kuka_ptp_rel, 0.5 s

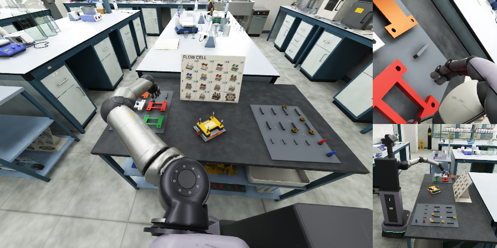R joints 101 36 -73 62 74 -37 -6, 301 -729 89, 0 0 -100, 0 -100 0, 64, tips 12 1 104, 20 78 105, 5 78 105, -8 34 55. Torso joints 713. Base. Head -86 49. Camera 56 -81 603, 5 -66 -75, -100 -7 0

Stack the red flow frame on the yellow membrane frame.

PTP_REL {A1 -1.32, A2 1.00, A3 1.94, A4 -1.02, A5 0.20, A6 0.75, A7 -0.48}
GRIP(64.9)
